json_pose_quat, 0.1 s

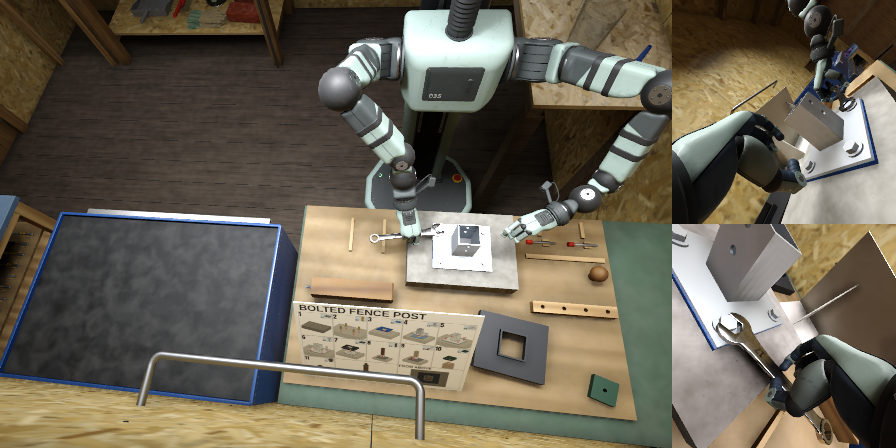R 483 -79 88, 2 0 -100, 96 27 2, 7, tips 15 24 92, 15 50 92, 6 38 53, -8 36 47. L 494 167 148, 30 -53 -79, -39 69 -61, 19, tips 14 -17 91, 14 -62 92, 5 -36 62, -8 -34 55. Base. Camera 889 -161 1136, -38 -12 -92, -10 99 -9
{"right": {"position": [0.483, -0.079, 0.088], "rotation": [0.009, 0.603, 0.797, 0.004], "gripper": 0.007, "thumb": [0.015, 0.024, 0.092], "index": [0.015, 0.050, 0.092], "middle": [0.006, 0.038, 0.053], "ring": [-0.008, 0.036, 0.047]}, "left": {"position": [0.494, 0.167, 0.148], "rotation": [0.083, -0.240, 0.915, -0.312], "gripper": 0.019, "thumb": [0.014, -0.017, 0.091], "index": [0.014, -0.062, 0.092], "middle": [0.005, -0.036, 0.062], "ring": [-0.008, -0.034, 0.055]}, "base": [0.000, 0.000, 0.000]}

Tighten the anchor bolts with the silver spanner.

{"right": {"position": [0.474, -0.082, 0.089], "rotation": [0.013, 0.645, 0.764, 0.002], "gripper": 0.000, "thumb": [0.015, 0.037, 0.085], "index": [0.018, 0.037, 0.084]}, "left": {"index": [0.015, -0.061, 0.092], "middle": [0.005, -0.037, 0.062], "ring": [-0.008, -0.034, 0.056]}}
